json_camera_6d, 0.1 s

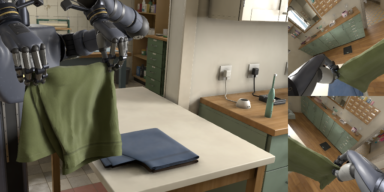R -258 -44 760, 4 92 38, 75 22 -63, 2, tips 15 40 123, 22 58 126, 4 58 125, -13 51 122, -27 54 109. L -103 -88 932, -5 97 25, -80 -19 58, 0, tips 15 -43 124, 23 -56 127, 4 -59 124, -13 -51 122, -27 -52 110. Base. Camera 502, 5 -96 -28
{"right": {"position": [-0.258, -0.044, 0.760], "rotation": [0.663, -0.312, 0.681, 0.748, 0.222, -0.626], "gripper": 0.002, "thumb": [0.015, 0.040, 0.123], "index": [0.022, 0.058, 0.126], "middle": [0.004, 0.058, 0.125], "ring": [-0.013, 0.051, 0.122], "little": [-0.027, 0.054, 0.109]}, "left": {"position": [-0.103, -0.088, 0.932], "rotation": [-0.604, 0.174, -0.777, -0.795, -0.191, 0.575], "gripper": 0.000, "thumb": [0.015, -0.043, 0.124], "index": [0.023, -0.056, 0.127], "middle": [0.004, -0.059, 0.124], "ring": [-0.013, -0.051, 0.122], "little": [-0.027, -0.052, 0.110]}, "base": [0.000, 0.000, 0.000]}

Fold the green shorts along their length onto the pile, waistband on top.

{"right": {"position": [-0.259, -0.044, 0.760], "rotation": [0.663, -0.312, 0.680, 0.747, 0.222, -0.626], "gripper": 0.000, "thumb": [0.017, 0.054, 0.118], "index": [0.021, 0.048, 0.122], "middle": [0.004, 0.053, 0.123], "ring": [-0.013, 0.051, 0.122], "little": [-0.027, 0.054, 0.109]}, "left": {"position": [-0.103, -0.089, 0.932], "rotation": [-0.605, 0.175, -0.777, -0.795, -0.191, 0.576], "gripper": 0.000, "thumb": [0.017, -0.059, 0.117], "index": [0.020, -0.041, 0.122], "middle": [0.004, -0.059, 0.124], "ring": [-0.013, -0.051, 0.122], "little": [-0.027, -0.052, 0.110]}, "base": [0.000, 0.000, 0.000]}
